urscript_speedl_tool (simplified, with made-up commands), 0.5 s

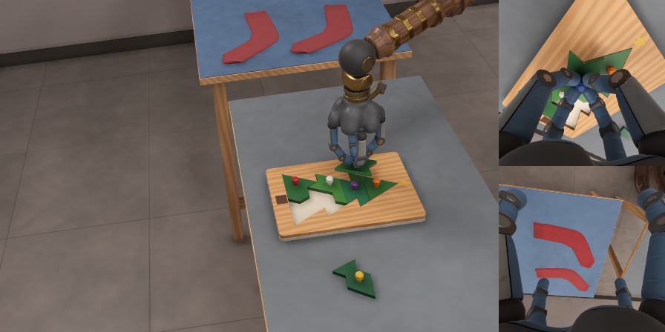R 373 814 2116, 0 100 0, -53 0 -85, 195, tips 0 -110 179, 109 0 179, 0 109 179, -109 0 179. L 177 1058 1310, 1 100 0, 100 -1 9, 12, tips 0 15 178, 17 0 179, 0 -16 178, -15 0 179. Base. Camera 1145, -5 63 78, 100 8 0

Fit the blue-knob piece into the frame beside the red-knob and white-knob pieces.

right: speedl(in_tool([0.001, 0.001, -0.001, 0.00, 0.00, 0.00]), a=5)
right: rq_move(0)
right: set_thumb([0.000, 0.000, 0.000])
right: set_index([0.000, 0.000, 0.000])
right: set_middle([0.000, 0.000, 0.000])
right: set_ring([0.000, 0.000, 0.000])
left: speedl(in_tool([-0.113, -0.195, 0.000, 0.01, 0.01, -1.26]), a=5)
left: rq_move(255)
left: set_thumb([0.000, 0.000, 0.000])
left: set_index([0.000, 0.000, 0.000])
left: set_middle([0.000, 0.000, 0.000])
left: set_ring([0.000, 0.000, 0.000])
set_base([0.000, 0.000, 0.000])
